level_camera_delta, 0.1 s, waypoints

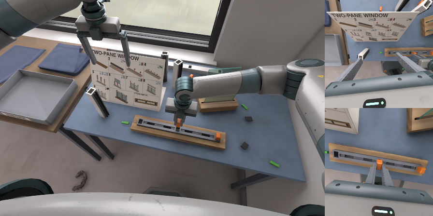R 79 694 362, 0 100 1, 98 0 -19, 18. L -204 433 501, 0 100 0, 100 0 -8, 128. Base. Head 5 57. Camera 807, 0 84 54, 100 0 0

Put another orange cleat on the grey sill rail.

R502518494500501500482 L500500500500500500500 B500500500
